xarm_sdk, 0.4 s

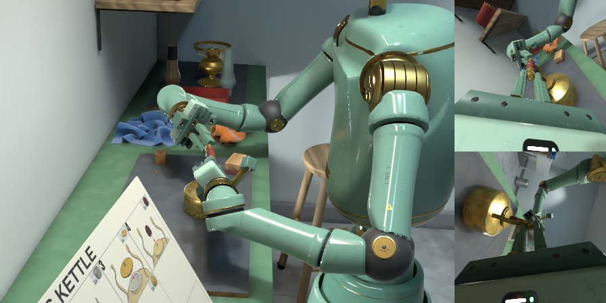R 450 47 152, -50 85 -20, -49 -9 87, 14. L 428 160 151, 18 -98 0, -59 -11 -80, 17. Base. Camera 360 1313 681, 3 -92 -39, -100 -5 4
right.set_servo_cartesian([450.5, 46.7, 152.4, 102.7, 27.0, -143.8])
right.set_gripper_position(106)
left.set_servo_cartesian([427.8, 159.8, 150.9, -89.9, -37.0, -169.7])
left.set_gripper_position(129)
base.move(0.0, 0.0, 0.0)

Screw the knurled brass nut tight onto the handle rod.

right.set_servo_cartesian([450.3, 46.7, 152.5, 102.7, 27.0, -143.7])
right.set_gripper_position(0)
left.set_servo_cartesian([428.0, 160.0, 151.4, -89.9, -35.5, -169.8])
left.set_gripper_position(237)
base.move(0.0, -0.1, 0.0)
